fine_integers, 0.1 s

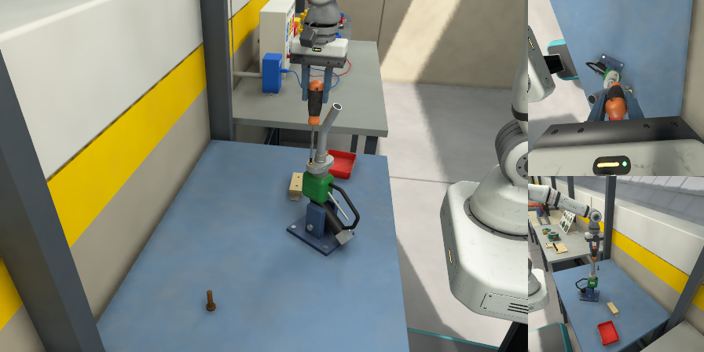R 495 -32 398, 0 0 -100, 100 -3 0, 33. Base. Camera 383 816 744, 22 -81 -55, -97 -26 0
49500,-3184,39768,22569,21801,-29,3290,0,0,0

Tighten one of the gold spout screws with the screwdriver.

49546,-3160,39400,25918,17674,27,2321,16,0,0
